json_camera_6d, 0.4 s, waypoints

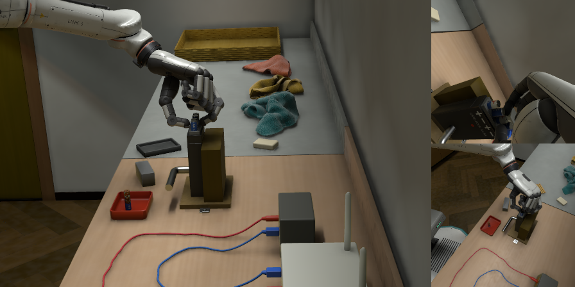R -46 -38 1684, 15 98 -15, 99 -15 1, 10, tips 24 44 154, 25 87 156, 9 63 92, -14 60 82, -31 58 74. Camera 734, -5 -94 -35
{"arm": {"position": [-0.046, -0.038, 1.684], "rotation": [0.012, 0.149, 0.989, 0.988, -0.153, 0.011], "gripper": 0.010, "thumb": [0.024, 0.044, 0.154], "index": [0.025, 0.087, 0.156], "middle": [0.009, 0.063, 0.092], "ring": [-0.014, 0.060, 0.082], "little": [-0.031, 0.058, 0.074]}}

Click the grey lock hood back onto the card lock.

{"arm": {"position": [-0.047, -0.047, 1.682], "rotation": [0.012, 0.150, 0.989, 0.988, -0.153, 0.011], "gripper": 0.012, "thumb": [0.024, 0.043, 0.155], "index": [0.025, 0.091, 0.156], "middle": [0.009, 0.063, 0.104], "ring": [-0.014, 0.057, 0.090], "little": [-0.031, 0.056, 0.080]}}
